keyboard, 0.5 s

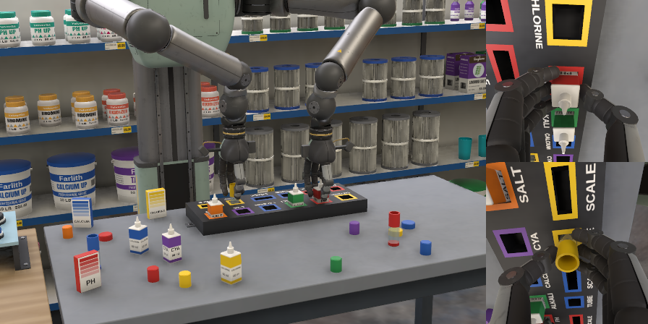R -35 539 1769, -1 100 -1, -31 0 95, 22, tips 0 -19 145, 23 15 146, 0 20 147, -23 15 146. L 193 547 1763, 0 100 0, 29 0 -96, 28, tips 0 22 145, 23 -18 146, 0 -24 147, -23 -16 146. Base. Camera 608, -1 25 97, 100 3 0

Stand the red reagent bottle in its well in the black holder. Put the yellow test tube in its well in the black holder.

R> f1 w1 z2 thumb 0 -5 1 middle 0 6 1 ring 0 1 0 L> d1 f2 w1 z2 thumb 0 5 1 middle 0 -11 2 ring 0 -2 0
